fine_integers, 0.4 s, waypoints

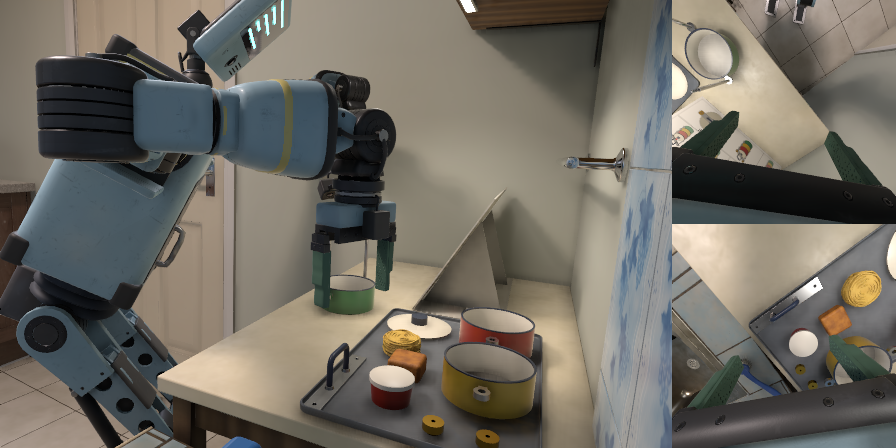R 359 -498 158, 1 -1 -100, 86 52 0, 110. L 495 91 295, 0 0 -100, 0 100 0, 110. Base. Camera 192 -1082 346, 23 96 -16, 97 -22 4
35886,-49757,15844,15371,27277,-94,11000,49472,9148,29546,-8,31408,-5,11000,0,0,0

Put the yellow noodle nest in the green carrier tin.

38887,-43830,14355,15080,26454,-981,11000,49481,9164,29543,-7,31410,-2,11000,1,7,-1
